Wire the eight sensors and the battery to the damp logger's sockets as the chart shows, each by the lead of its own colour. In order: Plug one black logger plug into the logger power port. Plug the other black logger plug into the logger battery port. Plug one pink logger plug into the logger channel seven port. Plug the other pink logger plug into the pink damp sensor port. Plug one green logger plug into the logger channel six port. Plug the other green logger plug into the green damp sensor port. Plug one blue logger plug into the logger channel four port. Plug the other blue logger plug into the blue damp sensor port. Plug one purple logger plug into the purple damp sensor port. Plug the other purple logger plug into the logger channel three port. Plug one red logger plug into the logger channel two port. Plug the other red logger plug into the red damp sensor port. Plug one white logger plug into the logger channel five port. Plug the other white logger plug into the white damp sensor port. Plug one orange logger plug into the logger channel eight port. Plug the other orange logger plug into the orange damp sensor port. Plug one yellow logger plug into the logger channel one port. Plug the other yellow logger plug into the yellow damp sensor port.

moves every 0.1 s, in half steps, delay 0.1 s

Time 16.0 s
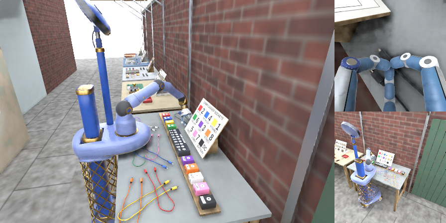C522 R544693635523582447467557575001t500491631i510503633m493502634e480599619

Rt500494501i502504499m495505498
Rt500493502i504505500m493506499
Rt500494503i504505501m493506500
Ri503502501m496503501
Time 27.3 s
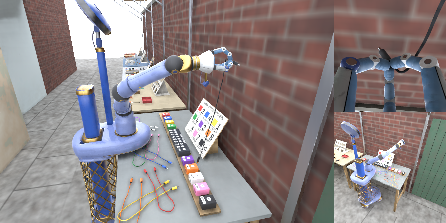C522 R568534467599498515486456589001t500491631i510503633m494502633e442573490

hold
hold
hold
hold
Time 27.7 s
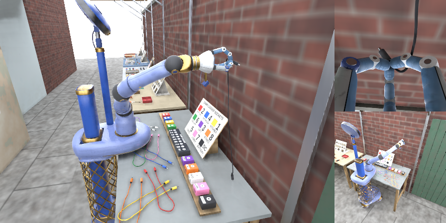C522 R568534467599498515486456589001t500491631i510503633m494502633e442573490

hold
hold
hold
hold
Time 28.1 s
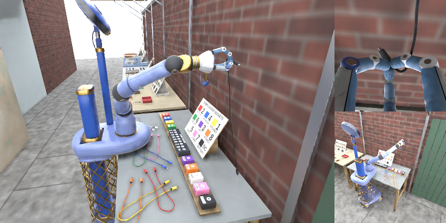C522 R568534467599498515486456589001t500491631i510503633m494502633e442573490

hold
hold
hold
hold
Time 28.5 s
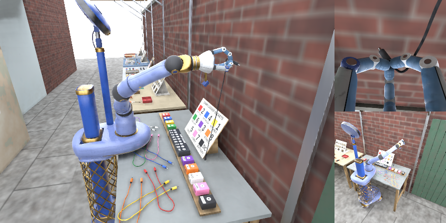C522 R568534467599498515486456589001t500491631i510503633m494502633e442573490

hold
hold
hold
hold
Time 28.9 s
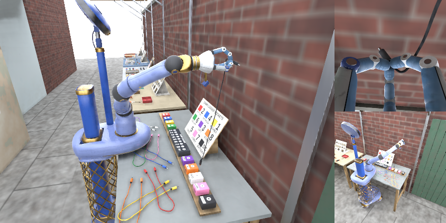C522 R568534467599498515486456589001t500491631i510503633m494502633e442573490

hold
hold
hold
hold
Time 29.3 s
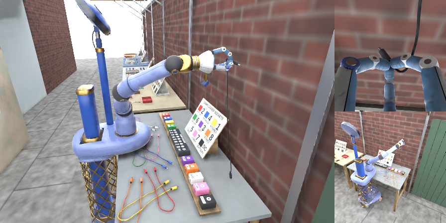C522 R568534467599498515486456589001t500491631i510503633m494502633e442573490

hold
hold
hold
hold
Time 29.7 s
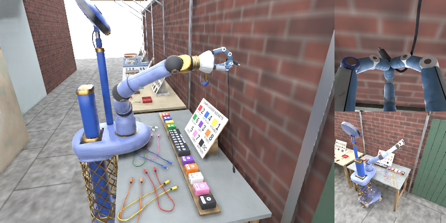C522 R568534467599498515486456589001t500491631i510503633m494502633e442573490

hold
hold
hold
hold
